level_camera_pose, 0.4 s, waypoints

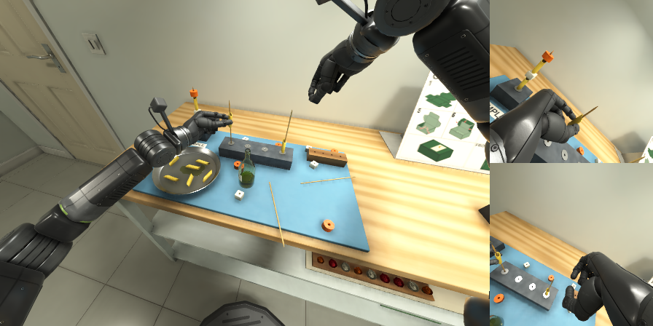R 166 168 398, -26 97 5, 22 1 97, 6, tips 18 32 107, 18 62 108, 6 44 74, -10 40 66, -21 39 60. L -49 263 460, 96 9 26, 26 -3 -96, 0, tips 15 -36 125, 16 -59 125, 6 -43 72, -10 -40 65, -22 -39 58. Base. Head -8 35. Camera 408, 2 70 71, 100 -2 0
R541542350474597505522501597006t500500500i500500500m500500500r500500500l500500500 L488566365596509526526497404000t500500500i500500500m500500500r500500500l500500500 B500500500 E500500

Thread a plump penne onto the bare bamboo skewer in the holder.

R542542350474597505522501597006 L488573365593527525527498404000t500498499i500501500
